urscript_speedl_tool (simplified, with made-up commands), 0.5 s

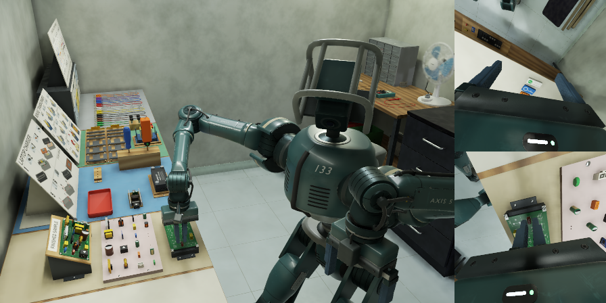R -148 822 1077, 0 100 -1, -96 0 -29, 11. L 238 549 575, 0 100 0, 56 0 -83, 110. Base. Camera 865, 0 43 90, 100 0 0

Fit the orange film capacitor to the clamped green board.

right: speedl(in_tool([-0.002, 0.196, -0.011, 0.00, 0.00, 0.00]), a=5)
right: rq_move(218)
left: speedl(in_tool([0.000, 0.000, 0.000, 0.00, 0.00, 0.00]), a=5)
left: rq_move(0)
set_base([0.000, 0.000, 0.000])
